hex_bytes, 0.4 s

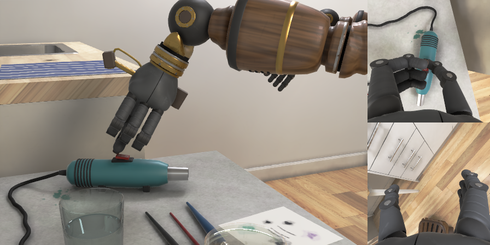R 280 199 1380, -68 73 -2, 37 37 85, 126, tips 0 -75 145, 23 74 147, 0 74 147, -23 74 147. L -108 211 706, -52 85 -1, -4 0 100, 0, tips 0 -1 145, 23 -11 108, 0 -11 108, -23 -11 108. Camera 288, 0 24 97, 100 1 0

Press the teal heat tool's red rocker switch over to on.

8008008008008008000008008008008008008008008008008008008007AA8008A98127FF80FFFF80080D7FE800800800800800800800800800
